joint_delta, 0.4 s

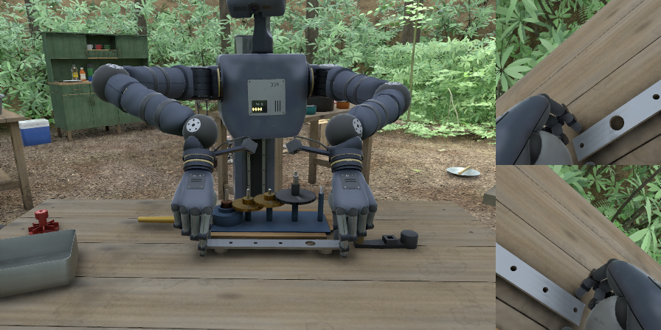R joints 96 43 -111 91 58 -57 74, 647 -244 21, -1 0 -100, 98 -20 -1, 28, tips 15 17 124, 15 76 125, 7 44 73, -10 41 64, -22 40 58. L joints 84 12 -93 62 -120 56 -132, 703 11 21, -1 0 -100, -98 21 1, 28, tips 15 -17 124, 15 -76 126, 6 -43 73, -10 -41 64, -22 -39 56. Torso joints 587. Base. Camera 1305 -274 360, -95 17 -27, 18 98 -1

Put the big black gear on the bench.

R508503505504508492493499t500500500i500500500m500500501r500500502l500500501 L509502503505506508498501t500500500i500500500m500500500r500500501l500500503 B500500500
